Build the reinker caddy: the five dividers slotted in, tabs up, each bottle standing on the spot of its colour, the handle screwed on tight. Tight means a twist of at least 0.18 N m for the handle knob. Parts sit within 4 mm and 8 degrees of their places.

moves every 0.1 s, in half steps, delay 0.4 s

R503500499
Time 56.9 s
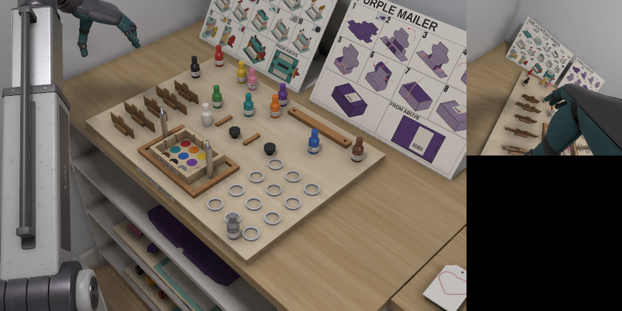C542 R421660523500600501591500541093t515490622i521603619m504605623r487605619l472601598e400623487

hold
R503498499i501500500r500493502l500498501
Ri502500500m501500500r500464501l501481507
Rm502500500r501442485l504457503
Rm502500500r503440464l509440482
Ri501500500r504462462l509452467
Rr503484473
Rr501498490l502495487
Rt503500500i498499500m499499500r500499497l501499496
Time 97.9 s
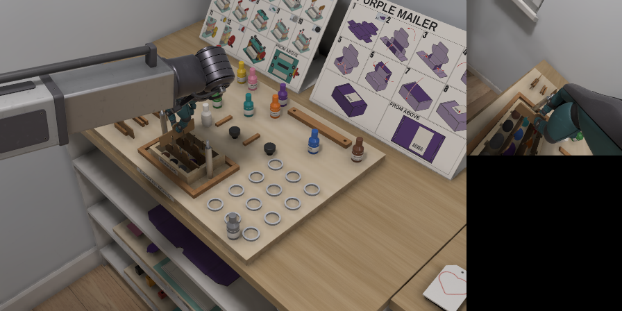C542 R461692488499600504433496574000t522542621i521557622m505529574r491531582l482533572e462639453

R501516498
hold
hold
hold
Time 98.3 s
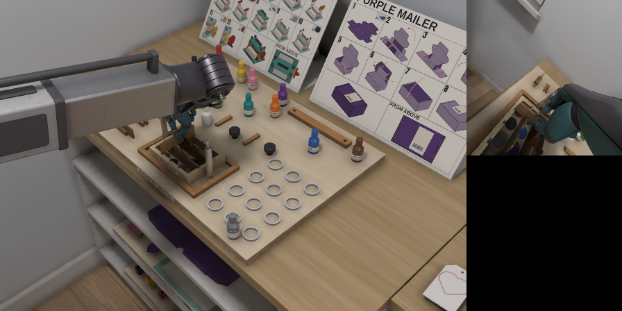C542 R461697488499600504432496573000t522542621i521557622m505529574r491531582l482533572e462643453

R503508499
R502518501
R502524501498500499500
R500522500
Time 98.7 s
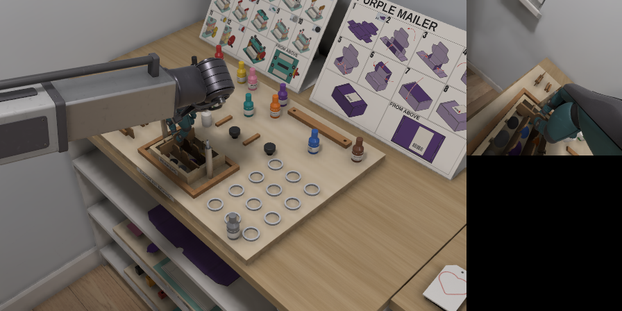C542 R461698487499600504432496573000t522542621i521557622m505529574r491531582l482533572e462645453

R501512498
hold
hold
hold
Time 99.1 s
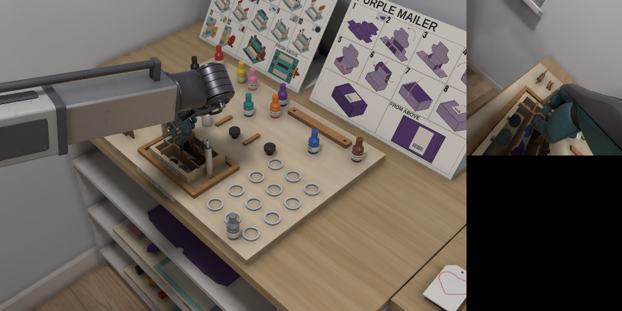C542 R461702488499600503432497573000t522542621i521557622m505529574r491531582l482533572e463647454

hold
hold
R500500500
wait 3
Rt502491502i499503501
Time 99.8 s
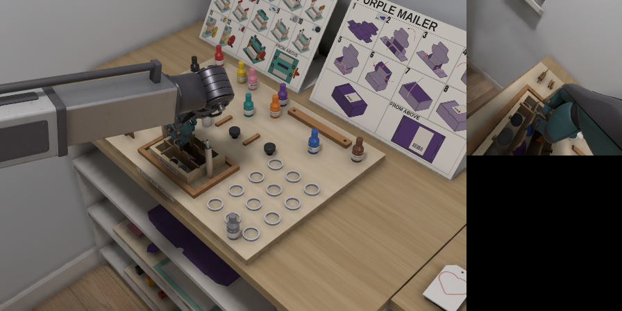C542 R461703488499600503432497573000t522542621i521557622m505529574r491531582l482533572e462649454

Rt503491501
Rt504491501
Rt499494501i500503501
Rt497499501
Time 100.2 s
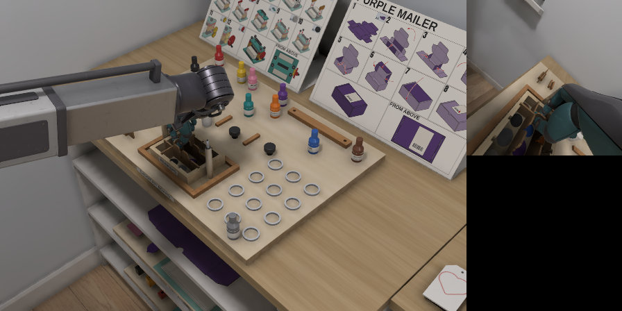C542 R460703488499600503432497573000t522542621i521557622m505529574r491531582l482533572e462649454

Rt496501500i500503500
Rt498503500i500503501
Rt499502500
Ri500503501
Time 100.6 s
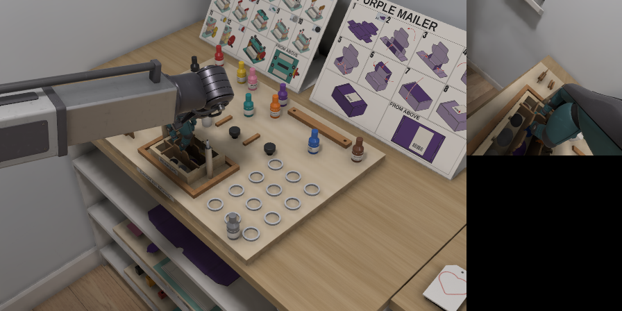C542 R460703488499600503432497573000t524532622i521560622m505529574r491531582l482533572e462649454

hold
Ri500503501
hold
R503496499
R503478499500504500500
R500460500500508500500
R499454502500520500500
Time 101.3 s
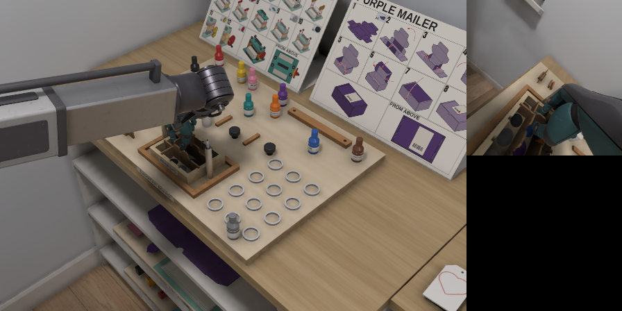C542 R460703488499600503432497573000t521534623i521566623m505529574r491531582l482533572e462649454

R500458506499530502500
R501462513499536502500
R500468522500536500500
R498474529500538500500
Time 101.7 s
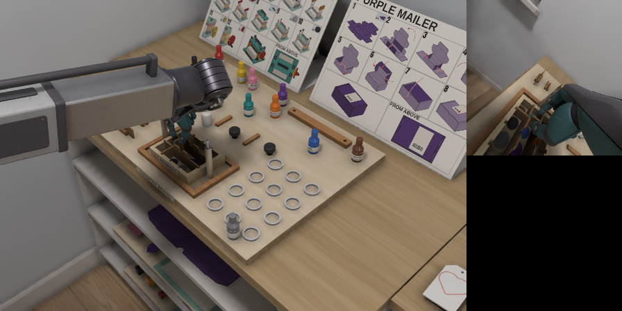C542 R460697488500600503435498576000t521534623i521567623m505529574r491531582l482533572e462645453

R497482535500538500500
R498494538500538500500
R496502539500536500500
R496506539500536500500
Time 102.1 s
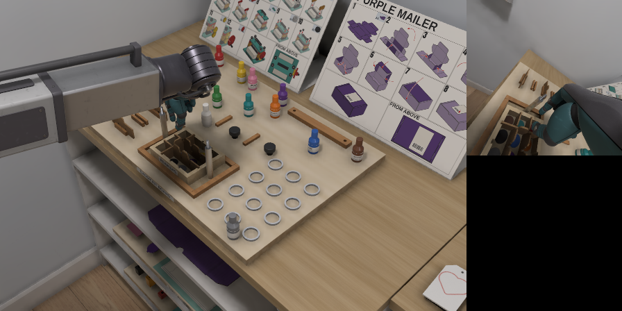C542 R460690492500600502457498590000t521534623i521567623m505529574r491531582l482533572e456638452

R493506540501536498500
R491508540501536498500
R488508538500538500500
R487508536500538500500
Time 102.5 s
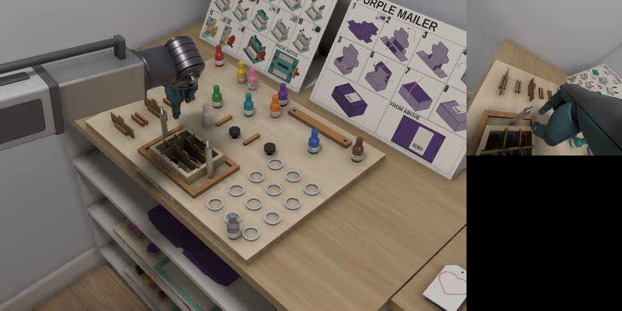C542 R459689500500600502483498599000t521534623i521567623m505529574r491531582l482533572e449636456

R485506535500536500500
R481508533500536500500
R479508533500536500500
R475508531500538500500
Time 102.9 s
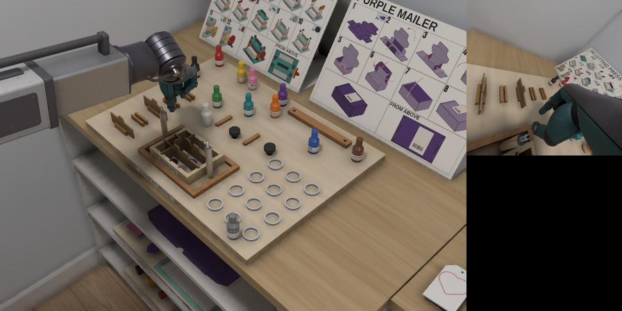C542 R457690508500600501510499599000t521534623i521567623m505529574r491531582l482533572e441637462

R473508531500538500500
R474508529500536500500
R472508528500536500500
R472508528499536502500
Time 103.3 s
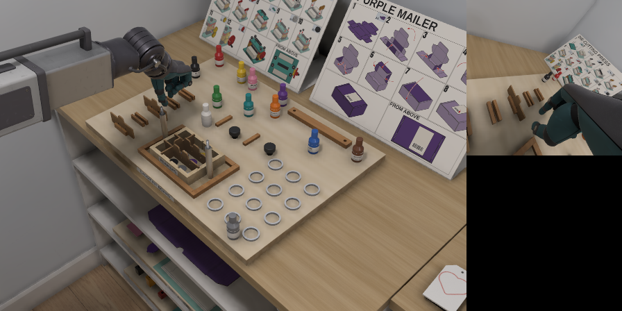C542 R452692516500600501536499593000t521534623i521567623m505529574r491531582l482533572e431639468

R474508529500536500500
R480512524500532500500
R486518514502524501500
R493514506502514501500
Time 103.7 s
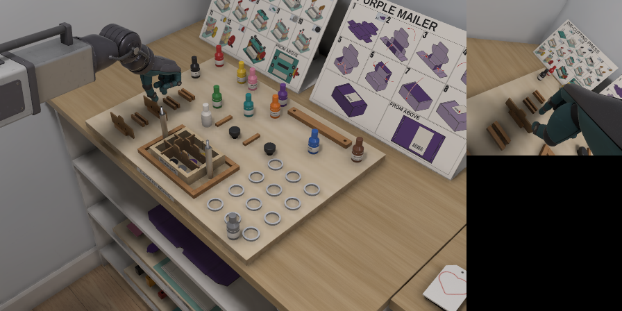C542 R446694522500600500560500580000t521534623i521567623m505529574r491531582l482533572e420640476

hold
hold
hold
R500516500499500502500
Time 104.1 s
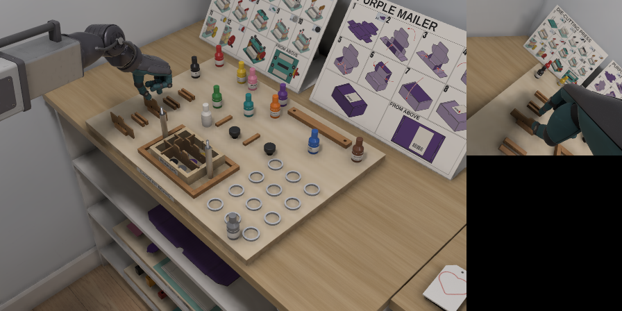C542 R442697526500600501575500566000t521534623i521567623m505529574r491531582l482533572e412642483

R500530500497502501500
R501534498
R503526499
R503516499
hold
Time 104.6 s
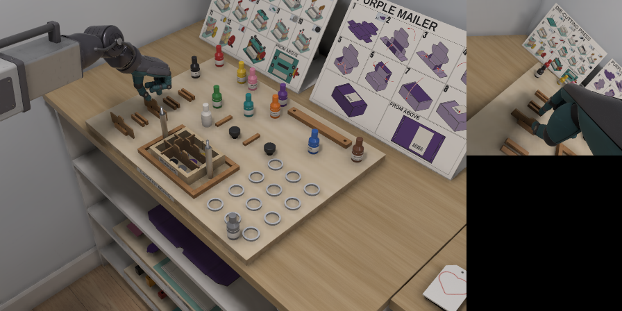C542 R442698526500600500575500566000t521534623i521567623m505529574r491531582l482533572e411644484

hold
hold
Rt500509498i501495499
hold
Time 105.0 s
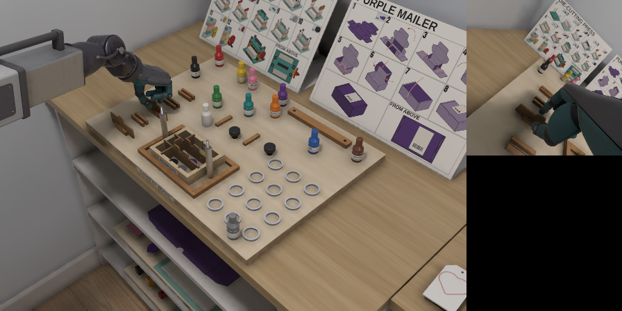C542 R442704526500600499576501565000t521534623i521567623m505529574r491531582l482533572e411648484

hold
Ri500497500
Ri500497500
hold
Ri500497499
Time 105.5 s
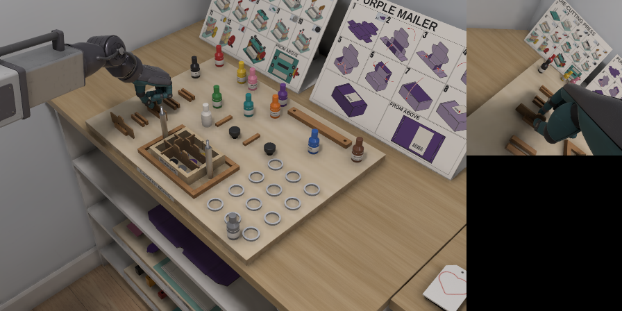C542 R442704526500600499576501565000t521541621i522562622m505529574r491531582l482533572e411649484

Ri500497499
Ri499497499
hold
Rt500502500
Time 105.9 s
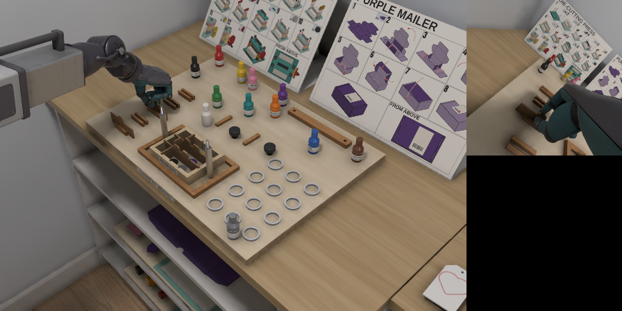C542 R442704526500600499576501565000t521543621i522560622m505529574r491531582l482533572e411648484

Rt501502500i500497500
R501498498t501503500
R501486498t501504499
R502474501
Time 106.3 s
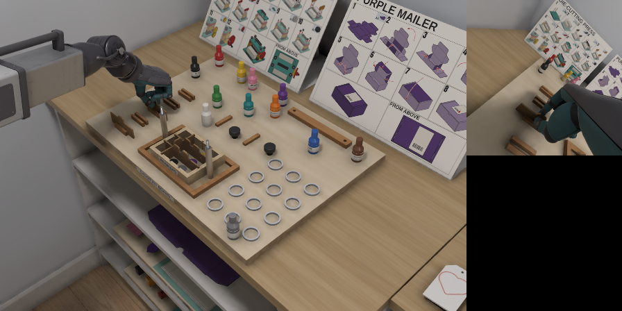C542 R442704526500600499576501565000t521542621i521558622m505529574r491531582l482533572e411648484

R502472501
R503478499
R503486499
hold
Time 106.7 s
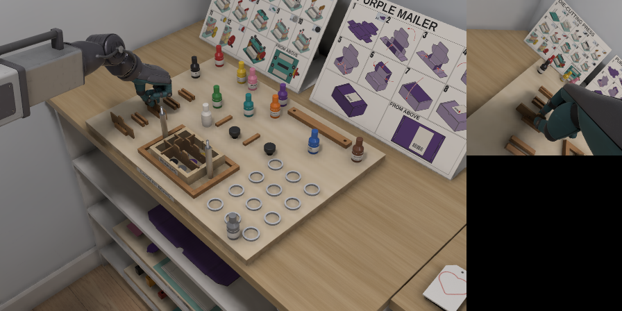C542 R442702526500600499576501565000t521543622i521558622m505529574r491531582l482533572e411648484

hold
hold
R507480492502514501500
R515462482500530500500
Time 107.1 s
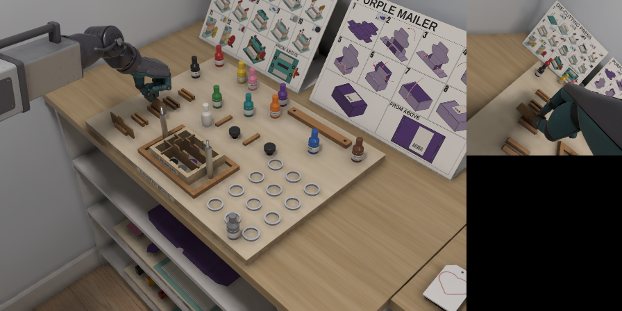C542 R442698527500600499576501565000t522543622i521558622m505529574r491531582l482533572e411644484

R526462471500538500500
R533474463500540500500
R540484457500540500500
R540490455498540499500
R541492454498540499500
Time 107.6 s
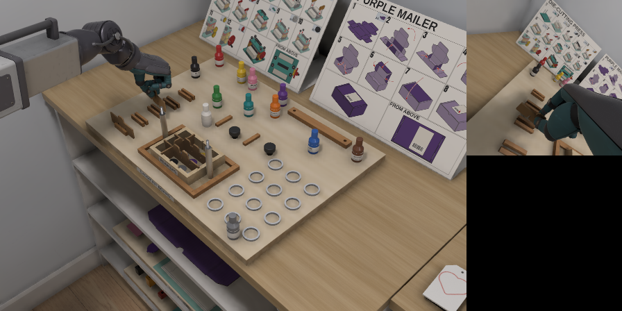C542 R443694525499600500582501557000t522543622i521558622m505529574r491531582l482533572e410640484

R539492453498540499500
R536490451498540499500
R534490449498540499500
R533490446500540500500
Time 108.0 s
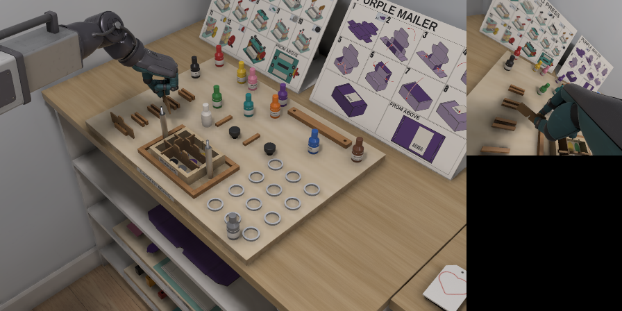C542 R450690517499600500595500531000t522543622i521558622m505529574r491531582l482533572e413637483

R529492447500540500500
R524492447498540499500
R521492444497540501500
R520492441497540501500
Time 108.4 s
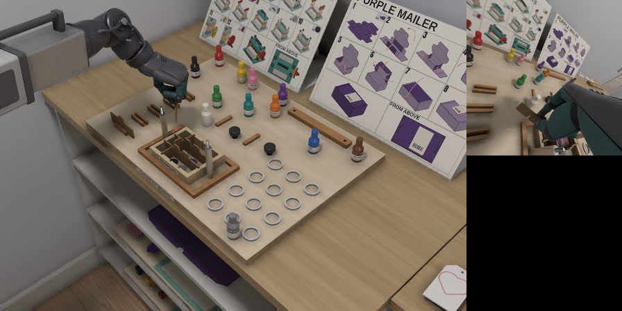C542 R458688507500600500600500502000t522543622i521558622m505529574r491531582l482533572e417635481

R516492442498538499500
R515490444500538500500
R515492444499540502500
R515502444497540501500
